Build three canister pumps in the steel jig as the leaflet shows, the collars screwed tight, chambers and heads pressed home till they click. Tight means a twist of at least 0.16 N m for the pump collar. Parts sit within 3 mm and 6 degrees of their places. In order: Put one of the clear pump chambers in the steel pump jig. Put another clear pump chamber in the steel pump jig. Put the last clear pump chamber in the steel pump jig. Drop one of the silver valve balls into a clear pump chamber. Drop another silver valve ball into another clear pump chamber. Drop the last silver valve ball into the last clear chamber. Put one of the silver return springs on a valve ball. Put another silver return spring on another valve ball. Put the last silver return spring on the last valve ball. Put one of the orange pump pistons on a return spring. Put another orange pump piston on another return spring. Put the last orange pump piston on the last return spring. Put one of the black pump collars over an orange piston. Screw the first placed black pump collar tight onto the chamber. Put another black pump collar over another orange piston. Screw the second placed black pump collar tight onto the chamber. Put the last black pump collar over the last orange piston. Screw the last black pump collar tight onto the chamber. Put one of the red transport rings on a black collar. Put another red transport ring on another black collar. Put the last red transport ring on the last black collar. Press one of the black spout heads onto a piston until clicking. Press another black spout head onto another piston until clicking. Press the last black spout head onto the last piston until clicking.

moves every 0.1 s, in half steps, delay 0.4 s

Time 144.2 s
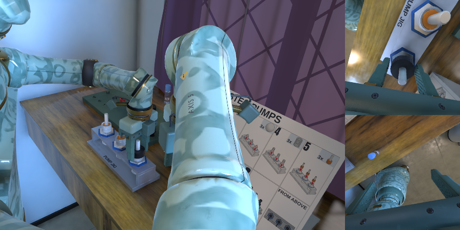C530 R512583341500600501539500408110e504551271 L486631420499600499548501588050e440592473

L498500499502384501500
L498500499501386502500
L498498499499386502500
L500498500501384502500
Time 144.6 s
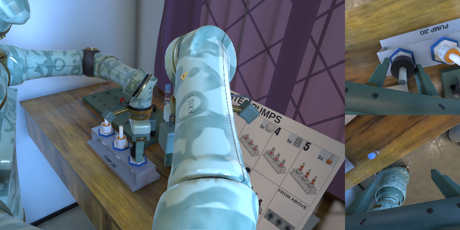C530 R512583341500600501539500408110e504551271 L486631420499600499457501590050e441582476

L500498500501384502500
L498498499501382502500
L498498499502384501500
L498500499502386501500
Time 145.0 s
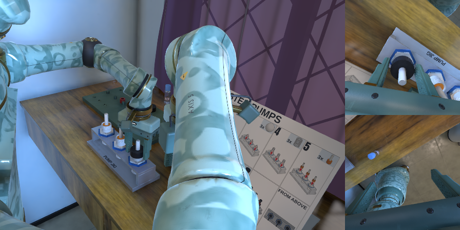C530 R512583341500600501539500408110e504551271 L486631420499600499408500540050e441576477

L500500500499384502500
L500498500499384502500
L498498499502386501500
L498498499502384501500
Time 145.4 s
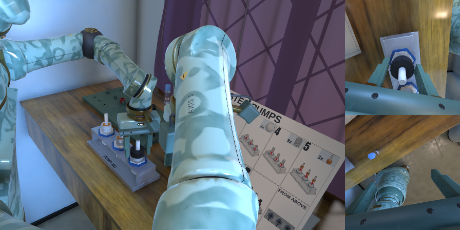C530 R512583341500600501539500408110e504551271 L486631420499600499409499458050e442568477

L500498500501384502500
L500498500499384502500
L498498499499406502485
L498498499500450500500
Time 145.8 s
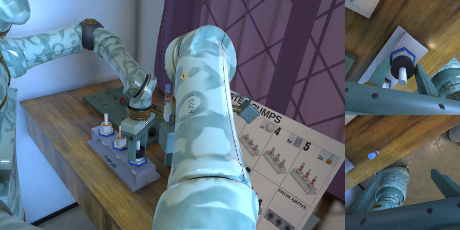C530 R512583340500600501539500408110e504551271 L486631420499600499481499402050e442559475

L500500500500484500500
hold
L500502500
L500504500502500501494
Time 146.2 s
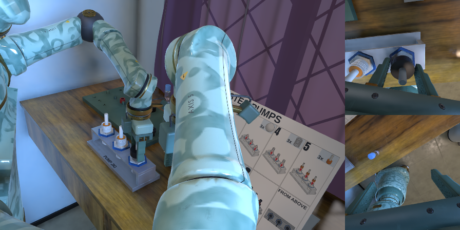C530 R512583340500600501539501408110e504551271 L486631420499600499543499410041e442554474

hold
L498506499
hold
hold
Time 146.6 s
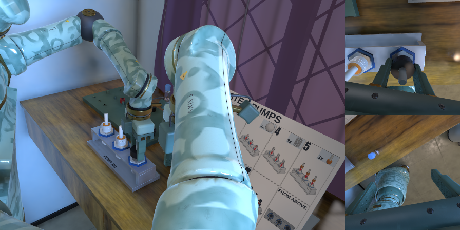C530 R512583341500600501539501408110e504551271 L486631420499600499544499410041e442554473

L498506499500522500500
L498504499498564499500
L500506500498598499500
L500506500498612499500
L500504500498616499500
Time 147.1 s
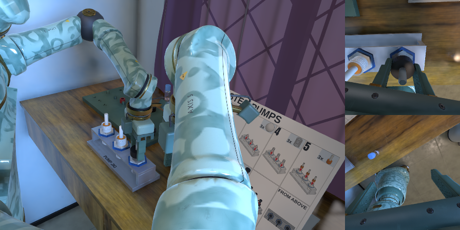C530 R512583340500600501539501408110e504551271 L486631420499600499543500410041e443553473

L498504499499616498500
L498504499499614498500
L498504499498616499500
L498506499500616500500
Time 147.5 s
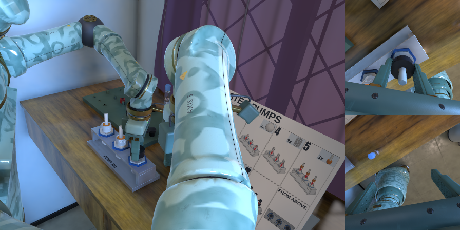C530 R512583340500600501539501408110e504551271 L486631420498600500477499403041e442558475

L500504500500614500500
L500504500500614500500
L500506500498616499500
L500506500499614498500
